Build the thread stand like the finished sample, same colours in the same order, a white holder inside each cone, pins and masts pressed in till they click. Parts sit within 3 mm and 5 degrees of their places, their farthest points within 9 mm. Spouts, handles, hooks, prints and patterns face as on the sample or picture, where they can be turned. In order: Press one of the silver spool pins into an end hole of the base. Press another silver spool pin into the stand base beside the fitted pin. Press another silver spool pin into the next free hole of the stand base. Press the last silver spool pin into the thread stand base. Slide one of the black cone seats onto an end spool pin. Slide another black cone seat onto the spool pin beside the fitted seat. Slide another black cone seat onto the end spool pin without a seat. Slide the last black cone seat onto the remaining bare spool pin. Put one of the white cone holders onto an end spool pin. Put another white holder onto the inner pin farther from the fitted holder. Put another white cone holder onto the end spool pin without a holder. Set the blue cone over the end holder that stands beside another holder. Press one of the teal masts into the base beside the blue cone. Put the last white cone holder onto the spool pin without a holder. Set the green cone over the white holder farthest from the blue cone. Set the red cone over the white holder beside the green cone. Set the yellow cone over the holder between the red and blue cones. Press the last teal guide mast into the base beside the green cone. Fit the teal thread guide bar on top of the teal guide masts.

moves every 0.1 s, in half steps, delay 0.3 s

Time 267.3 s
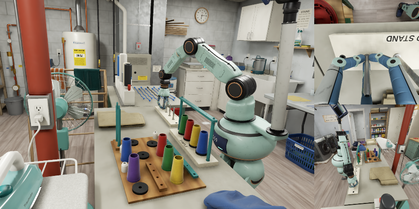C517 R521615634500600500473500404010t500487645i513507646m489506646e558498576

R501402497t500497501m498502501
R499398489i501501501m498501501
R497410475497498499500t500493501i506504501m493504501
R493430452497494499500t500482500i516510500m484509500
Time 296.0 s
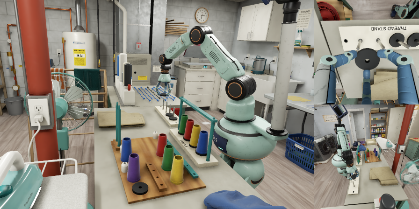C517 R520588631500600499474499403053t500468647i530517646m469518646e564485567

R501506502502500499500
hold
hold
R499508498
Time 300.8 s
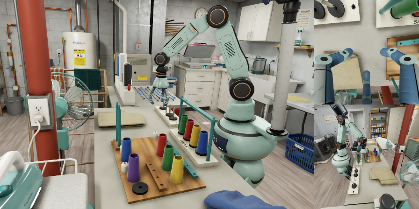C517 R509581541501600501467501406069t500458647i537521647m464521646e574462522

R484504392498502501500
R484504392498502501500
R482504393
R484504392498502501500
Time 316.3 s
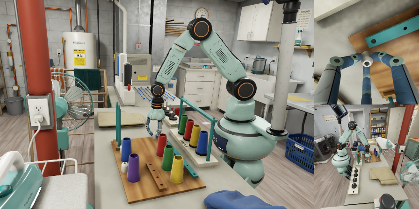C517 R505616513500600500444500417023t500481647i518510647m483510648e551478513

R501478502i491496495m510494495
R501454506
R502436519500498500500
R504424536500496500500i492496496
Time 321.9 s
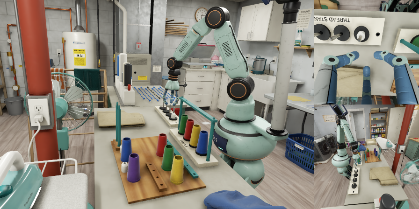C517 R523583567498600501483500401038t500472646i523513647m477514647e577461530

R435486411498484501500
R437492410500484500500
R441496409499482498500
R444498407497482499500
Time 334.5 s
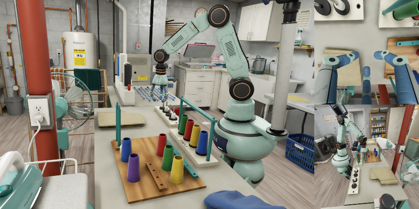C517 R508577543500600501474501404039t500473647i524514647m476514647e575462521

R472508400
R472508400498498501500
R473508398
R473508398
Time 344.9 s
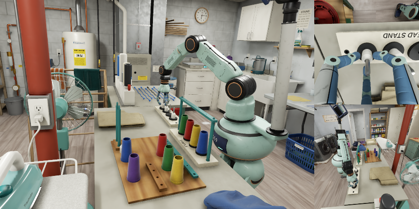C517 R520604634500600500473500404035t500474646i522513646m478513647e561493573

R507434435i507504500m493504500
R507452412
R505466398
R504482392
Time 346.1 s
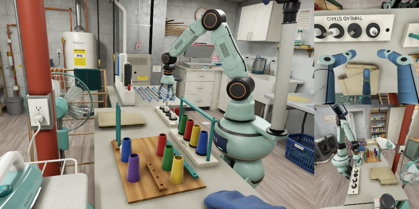C517 R521582574500600501474501404054t500465646i530518647m470518647e574464534

R480498394
R476498394
R473500393
R470500395
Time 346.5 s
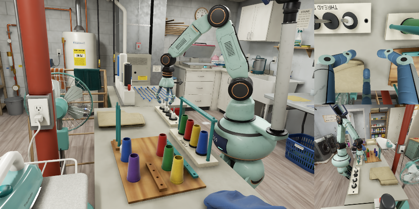C517 R518582554500600501474501404054t500465646i530518647m470518647e577461525

R469500397497498499500
R465500399
R460498397
R458498398498500501500
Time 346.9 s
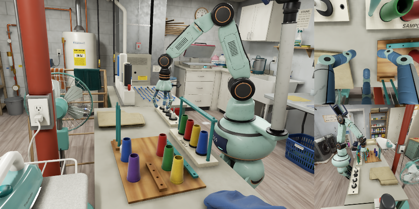C517 R512582530500600501474501403054t500465646i530518647m470518647e577461518

R456500399
R453500401
R451500402
R450500404
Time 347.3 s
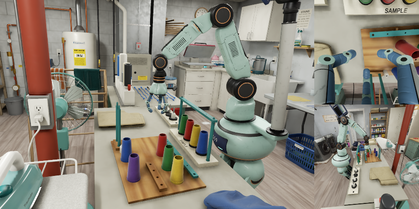C517 R503581504500600501474501403054t500465646i530518647m470518647e572464512

R447502403498498501500
R444504407
R444506410
R439510409
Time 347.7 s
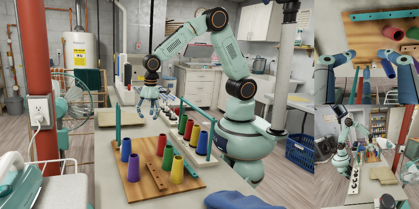C517 R493581485500600501475501403054t500465646i530518647m470518647e563470504

R440512411
R446518424
R457524443
R474532464
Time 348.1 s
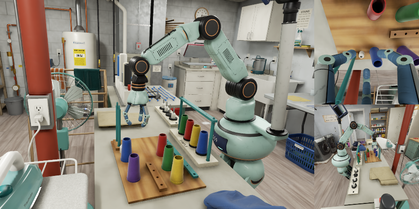C517 R480583465501600501475501403054t500465646i530518647m470518647e552481494

R488534484
R496522495
hold
hold
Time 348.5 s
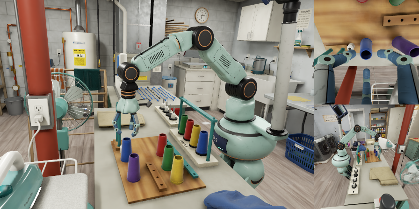C517 R474590456500600500475500403054t500465646i530518647m470518647e546490488

hold
hold
R497508504
R494520505
R495536504
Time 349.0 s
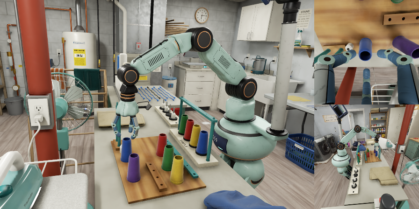C517 R474591456500600500475500403054t500465646i530518647m470518647e546490488

R498546501t500504500i496498500m505497500
R500546500
R500534500t500504500i496498500
R500520500t500504501i496497500m505497500
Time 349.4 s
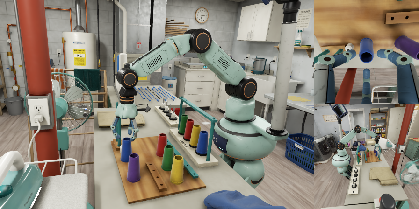C517 R473596456500600500475500403054t500465646i530518647m470517647e544494488

R500506500t500504501i496497500m505497500
Rt500505500i496497500m505497500
Rt500506500i496498500m502499500
Rt500503499i496498499m504498499
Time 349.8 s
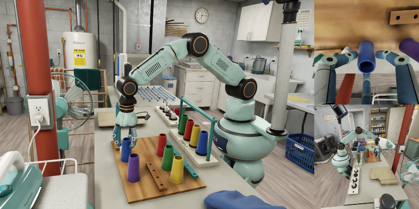C517 R473603456500600500475500403041t500471647i525514647m476514647e542496487

Rt500507497i491495496m510494496
R500498500t500511495i486492493m515491493
R504480505t500508497i490494496m511494495
R511462513i491494496
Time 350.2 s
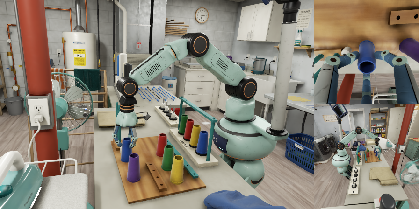C517 R473603456500600500475500403037t500473647i523514647m477513647e542496487

R525458534
R539464554m511494495
R552466573t500509496i489493495m513493494
R558470583t500510496i487493495m514493494
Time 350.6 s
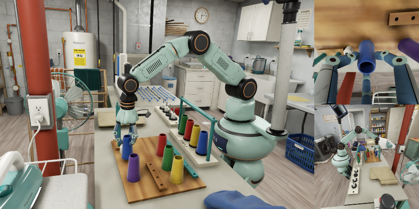C517 R476597460500600500475500403036t500474647i523513646m478513647e546490490

R558474590i487492494m514492493
R556478590
R556480593
R553480592
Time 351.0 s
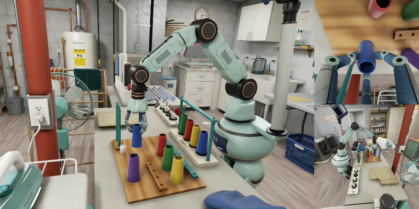C517 R488590478499600500475499403035t500474646i523513646m478513646e556476500

R550482596
R548484597
R545484598
R543484599
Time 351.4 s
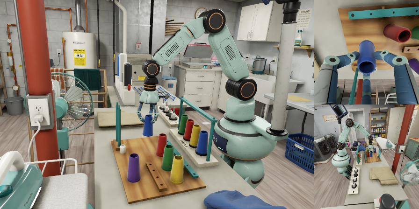C517 R499586499500600499475499403035t500474646i523513646m478512646e566467509

R541484600
R538484599
R535484601
R531484603
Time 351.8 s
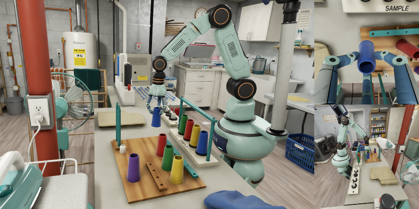C517 R508583518500600499475499403035t500474646i523513646m478512646e575462516

R528484604
R526484605
R521484605
R520484608
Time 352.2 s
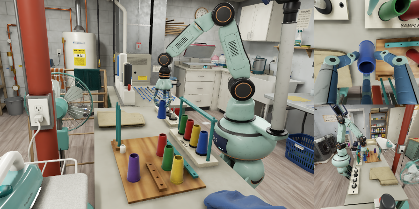C517 R516579544500600499475499403035t500474646i523513646m478512646e579460522

R518484607
R514484609
R511486608
R509486607
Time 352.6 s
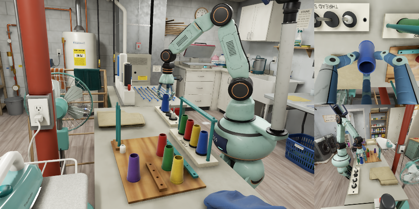C517 R521575567500600499475499403035t500474646i523513646m478512646e579460528

R505486608
R504486611
R503490607
R499490609
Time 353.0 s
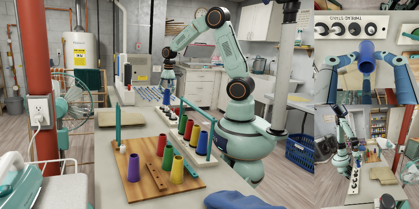C517 R522572588500600500475500403035t500474646i523513646m478512646e576464539

R496492608
R494496607
R493504596
R494512580
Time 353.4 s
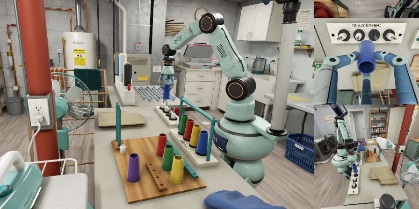C517 R522570615500600500475500403035t500474646i523513646m478512646e571471553

R495520551
R498526528
R498518510
Ri486493494m514493494
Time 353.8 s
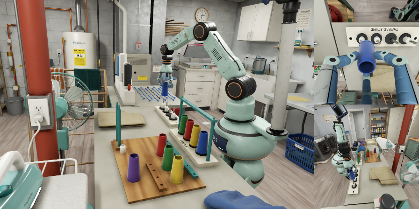C517 R521572633500600500475500403035t500474646i523513646m478512646e567480565

hold
hold
R499510498
R501524497
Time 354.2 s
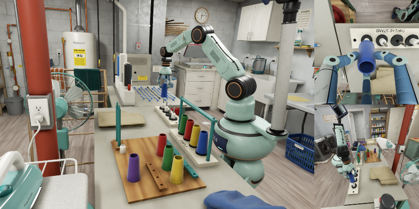C517 R521575634500600500475500403035t500474646i523513646m478512646e567482566

R502542499
R500556500
R498566501
R500566500
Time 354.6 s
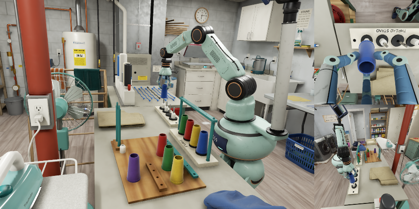C517 R521578634500600500475500403035t500474646i523513646m478512646e566483567

R500558500
R500544500t500508497i490494496m511495496
R500524500500502500500t500503499i496498499m504498499
R502508499500506500500t500499500i501501500m499500500
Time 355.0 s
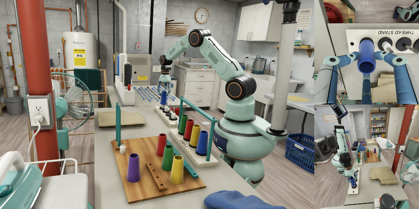C517 R521592634500600500475500403035t500474646i523513646m478512646e563488571

Rt500497500i503502500m497501500
Rt500497500m498501500
hold
hold
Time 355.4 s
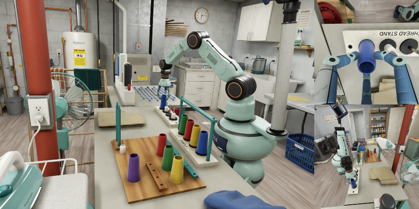C517 R521597634500600500473500404038t500473646i524514646m477513647e562489571

R500474500t500496500i503502500m496503500
R499448498
R496432487m496502500
R489430472t500506500i495497500m504497500
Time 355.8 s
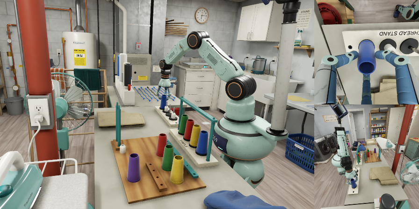C517 R521595634500600500473500404044t500469646i526515646m475514647e563489571

R479438450t500507500i495497500m505497500
R472452427498502501500t500504499i495497499m506497498
R466466410498504501500t500504500i497498500m504498500
R462474403t500504500i497498500m504498500
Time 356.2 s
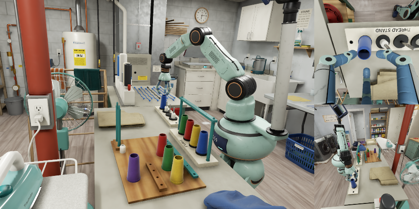C517 R519582630500600501473501404044t500470647i526515646m474515647e565481564

R459478400499502498500i497498501
R460482402499502498500t500503500i497498500m503498500
R462482403500504500500t500503499i496498498m504497498
R461480399t500502500i498499500m501499500
